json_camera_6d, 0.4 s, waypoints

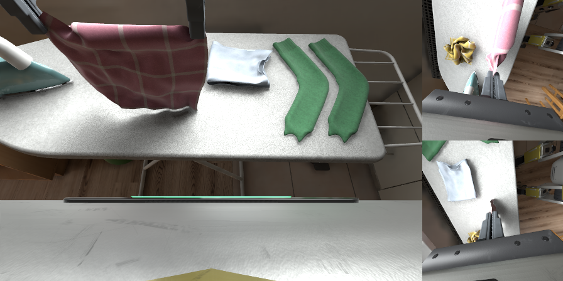R -19 -157 275, 0 41 91, -1 91 -41, 2. L -239 -162 273, 0 41 91, -2 91 -41, 2. Base. Head 0 66. Camera 1275, 0 -41 -91
{"right": {"position": [-0.019, -0.157, 0.275], "rotation": [1.000, 0.010, -0.006, -0.011, 0.912, -0.411], "gripper": 0.002}, "left": {"position": [-0.239, -0.162, 0.273], "rotation": [1.000, 0.015, -0.010, -0.018, 0.913, -0.407], "gripper": 0.002}, "base": [0.000, 0.000, 0.000], "head": [0.000, 1.150]}

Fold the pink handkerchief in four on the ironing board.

{"right": {"position": [-0.024, -0.157, 0.276], "rotation": [1.000, 0.002, -0.002, -0.002, 0.912, -0.411], "gripper": 0.000}, "left": {"position": [-0.244, -0.159, 0.272], "rotation": [1.000, 0.002, -0.005, -0.004, 0.913, -0.408], "gripper": 0.002}, "base": [0.000, 0.000, 0.000], "head": [0.000, 1.149]}
